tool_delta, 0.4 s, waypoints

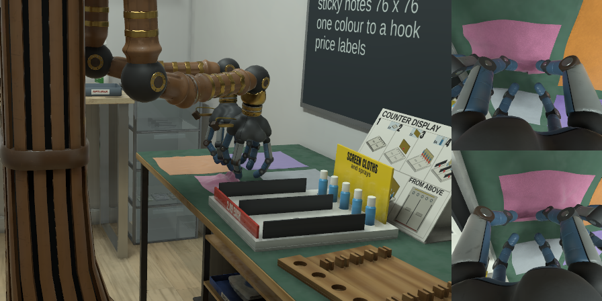R 77 478 1828, -6 98 17, 42 -13 90, 60, tips 0 -40 179, 39 0 179, 0 39 179, -40 0 179. L 31 479 1951, 6 98 -16, -91 12 41, 60, tips 0 40 179, 40 0 179, 0 -40 179, -40 0 179. Base. Camera 548, 1 23 97, 100 -4 0

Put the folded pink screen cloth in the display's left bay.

R481505533501506501501i500500500m500500499r500500500 L484486533500506499501t500500500i500500500m500500500r500500500 B500500500
